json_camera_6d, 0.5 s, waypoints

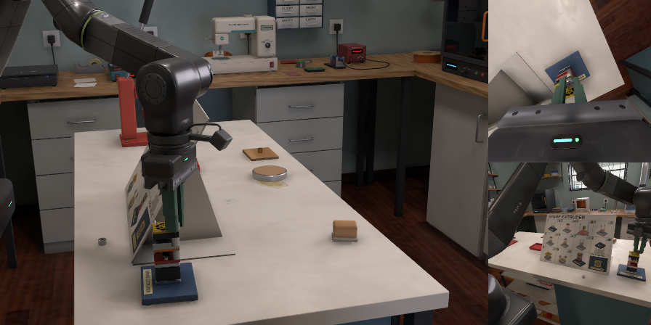R -112 96 1043, 2 96 29, -26 29 -92, 14. Base. Camera 519, -2 -96 -29
{"arm": {"position": [-0.112, 0.096, 1.043], "rotation": [0.965, 0.060, -0.256, -0.262, 0.289, -0.921], "gripper": 0.014}, "base": [0.000, 0.000, 0.000]}

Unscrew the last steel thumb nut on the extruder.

{"arm": {"position": [-0.112, 0.096, 1.043], "rotation": [0.925, -0.127, 0.359, 0.380, 0.268, -0.885], "gripper": 0.010}, "base": [0.000, 0.000, 0.000]}
